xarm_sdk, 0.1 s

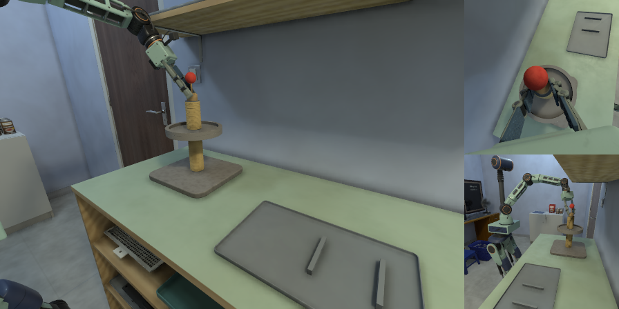R 657 -27 1180, 29 -49 -82, -86 -52 0, 39. Base. Camera 96 -641 1232, 75 56 -35, 59 -80 -1
arm.set_servo_cartesian([657.3, -27.4, 1179.6, 179.8, -34.7, -58.8])
arm.set_gripper_position(238)
base.move(0.0, 0.0, 0.0)

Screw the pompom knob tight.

arm.set_servo_cartesian([655.7, -34.4, 1178.7, 179.3, -34.8, -59.4])
arm.set_gripper_position(187)
